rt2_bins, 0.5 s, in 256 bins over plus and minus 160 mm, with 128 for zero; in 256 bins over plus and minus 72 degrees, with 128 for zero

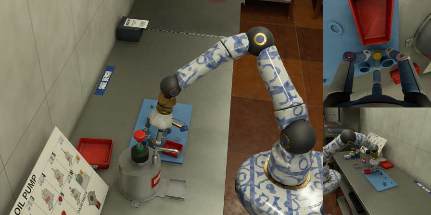R 538 -60 32, 18 11 -98, 73 65 21, 15, tips 0 -15 145, 14 8 146, -14 7 145. Base. Camera 374 1039 1159, 10 -75 -65, -99 -15 2

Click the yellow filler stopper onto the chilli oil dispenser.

0 128 129 150 128 128 135 254 128 128 128 128 128 128 128 128 128 128 128 128
